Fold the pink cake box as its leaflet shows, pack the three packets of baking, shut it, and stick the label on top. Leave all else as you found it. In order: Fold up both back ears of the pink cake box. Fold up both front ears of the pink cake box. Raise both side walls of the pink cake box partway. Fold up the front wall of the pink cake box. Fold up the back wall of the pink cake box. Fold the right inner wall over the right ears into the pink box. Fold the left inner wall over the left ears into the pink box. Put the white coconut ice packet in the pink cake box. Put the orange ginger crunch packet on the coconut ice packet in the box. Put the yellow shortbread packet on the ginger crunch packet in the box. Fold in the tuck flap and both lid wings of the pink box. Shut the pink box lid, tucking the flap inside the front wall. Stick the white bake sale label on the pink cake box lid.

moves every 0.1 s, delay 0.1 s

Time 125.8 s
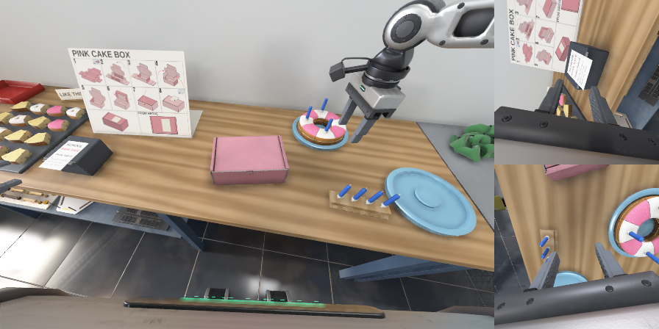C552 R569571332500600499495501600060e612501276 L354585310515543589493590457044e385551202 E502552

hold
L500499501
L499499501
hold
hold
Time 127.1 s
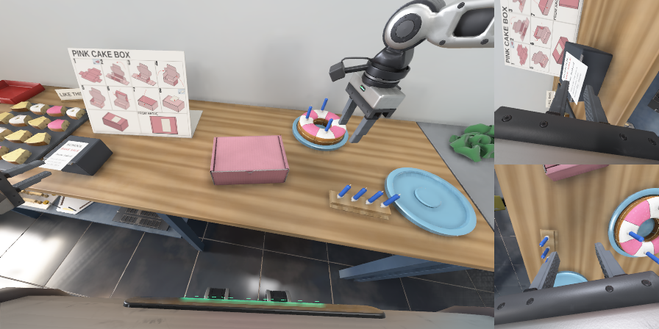C552 R568571332500600500495500600060e611501276 L356596323516537591493593463026e388566213 E502552

hold
hold
L500499499500500500474
L500500500
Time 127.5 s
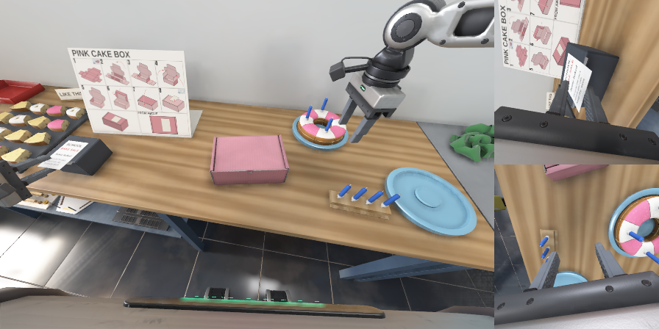C552 R568571332500600499495501600060e611500276 L356596326516538591493593463015e388567217 E502552

hold
hold
L500499500
L500495498
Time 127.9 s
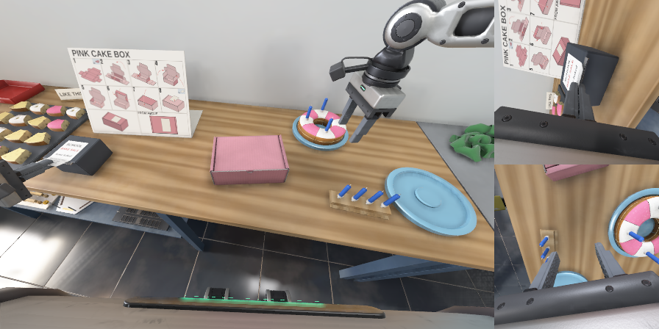C552 R569571332500600499495501600060e611500276 L356596326516538591494593463000e388567217 E502552

L499491495
L498485487
L497478481
L497476479
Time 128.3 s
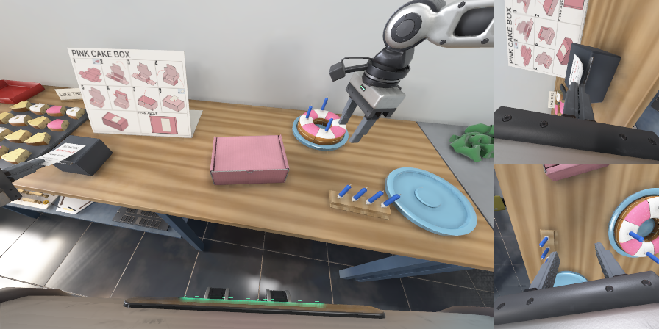C552 R569571332500600499495501600060e612500276 L356591323516538591493593463000e388565214 E502552

L497475479
L496470476
L495465473
L495462472
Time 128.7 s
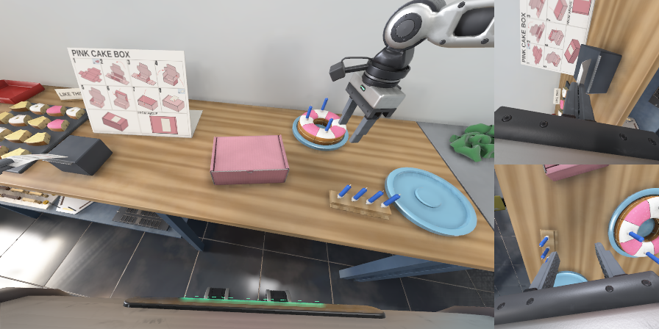C552 R569571332500600499495501600060e612500276 L354578313516538591493593463000e388561206 E502552

L496464474
L497478483
hold
hold
